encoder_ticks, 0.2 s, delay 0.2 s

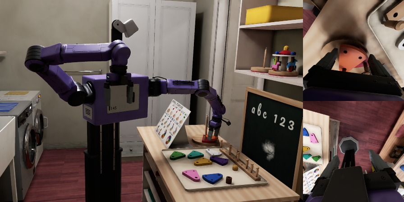R joints 151 47 61 114 -10 -115 95, 386 -175 1259, 0 0 -100, 0 -100 0, 94. L joints 97 51 -55 70 76 -64 107, 129 747 859, -13 -4 -99, 27 -96 0, 94. Torso joints 830. Base. Camera 1382 -738 1505, -79 58 -21, 59 81 3
3766,2588,2742,3342,1939,743,3128,94,3154,2623,1417,2840,2914,1319,3261,94,830,0,0,2048

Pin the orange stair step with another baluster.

3764,2589,2742,3343,1936,745,3128,94,3237,2498,1348,2944,2944,1302,3219,94,831,0,0,2048
